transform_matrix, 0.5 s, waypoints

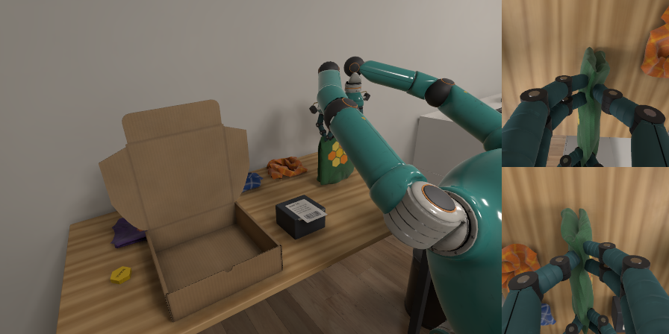R 607 -134 1024, 0 0 -100, -100 3 0, 2, tips 0 -14 146, 12 5 147, -12 5 147. L 610 -15 1019, -1 1 -100, 100 -3 -1, 2, tips 0 15 145, 12 -4 146, -12 -4 147. Base. Camera -165 726 1362, 82 -42 -39, -49 -87 -9
right matrix: -0.026 -1.000 0.000 0.607 -1.000 0.026 0.002 -0.134 -0.002 0.001 -1.000 1.024; gripper: 0.002; thumb: 0.000 -0.014 0.146; index: 0.012 0.005 0.147; middle: -0.012 0.005 0.147
left matrix: 0.030 1.000 -0.006 0.610 1.000 -0.030 0.005 -0.015 0.005 -0.006 -1.000 1.019; gripper: 0.002; thumb: 0.000 0.015 0.145; index: 0.012 -0.004 0.146; middle: -0.012 -0.004 0.147
base: 0.000 0.000 0.000

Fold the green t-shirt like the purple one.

right matrix: -0.027 -1.000 0.000 0.582 -1.000 0.027 0.002 -0.163 -0.002 0.000 -1.000 1.050; gripper: 0.000; thumb: 0.000 0.015 0.129; index: 0.012 -0.017 0.135; middle: -0.012 -0.018 0.134
left matrix: 0.030 1.000 -0.005 0.584 1.000 -0.030 0.007 -0.044 0.007 -0.005 -1.000 1.046; gripper: 0.000; thumb: 0.000 -0.013 0.130; index: 0.012 0.017 0.134; middle: -0.012 0.019 0.134
